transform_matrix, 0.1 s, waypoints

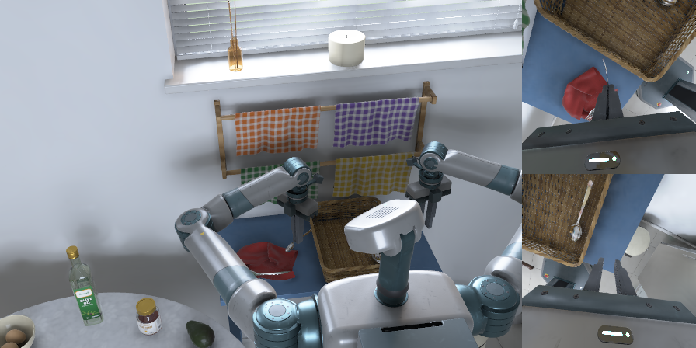R 575 -278 152, -1 0 -100, 25 -97 0, 26. L 604 117 126, 0 0 -100, -78 -63 0, 2. Base. Camera -752 311 1364, 81 -5 -58, -10 -99 -5
right matrix: 0.967 0.254 -0.006 0.575 0.254 -0.967 0.001 -0.278 -0.006 -0.002 -1.000 0.152; gripper: 0.026
left matrix: 0.631 -0.776 -0.001 0.604 -0.776 -0.631 -0.001 0.117 0.000 0.001 -1.000 0.126; gripper: 0.002
base: 0.000 0.000 0.000

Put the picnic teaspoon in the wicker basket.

right matrix: 0.967 0.255 -0.007 0.570 0.255 -0.967 0.000 -0.288 -0.007 -0.002 -1.000 0.152
left matrix: 0.828 -0.560 0.004 0.619 -0.560 -0.828 -0.002 0.065 0.004 -0.001 -1.000 0.126; gripper: 0.000
base: 0.000 -0.001 0.000
